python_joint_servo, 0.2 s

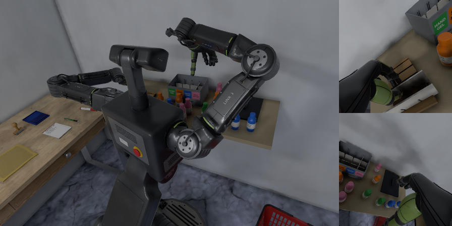R joints 141 23 -88 106 -76 94 -97, 360 -21 363, 0 0 -100, 100 0 0, 96, tips 15 -12 123, 21 106 124, 4 106 125, -13 107 122, -28 104 102. L joints 71 114 -77 133 64 -50 47, 329 452 81, 5 1 -100, -97 -25 -5, 12, tips 15 -34 125, 24 -61 125, 7 -61 125, -10 -40 66, -21 -39 60. Torso joints 406. Base. Camera -358 -537 797, 55 58 -60, 66 -74 -10
right.servo_j([2.459, 0.405, -1.531, 1.849, -1.318, 1.639, -1.684])
right.gripper.move(0.096)
right.move_thumb(0.015, -0.012, 0.123)
right.move_index(0.021, 0.106, 0.124)
right.move_middle(0.004, 0.106, 0.125)
right.move_ring(-0.013, 0.107, 0.122)
right.move_little(-0.028, 0.104, 0.102)
left.servo_j([1.236, 1.991, -1.349, 2.328, 1.117, -0.876, 0.819])
left.gripper.move(0.012)
left.move_thumb(0.015, -0.034, 0.125)
left.move_index(0.024, -0.061, 0.125)
left.move_middle(0.007, -0.061, 0.125)
left.move_ring(-0.010, -0.040, 0.066)
left.move_little(-0.021, -0.039, 0.060)
torso.move(0.406)
base.move(0.000, 0.000, 0.000)

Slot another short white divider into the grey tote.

left.servo_j([1.227, 1.988, -1.379, 2.325, 1.079, -0.848, 0.839])
left.gripper.move(0.002)
left.move_thumb(0.015, -0.040, 0.125)
left.move_index(0.024, -0.056, 0.125)
left.move_middle(0.007, -0.056, 0.125)
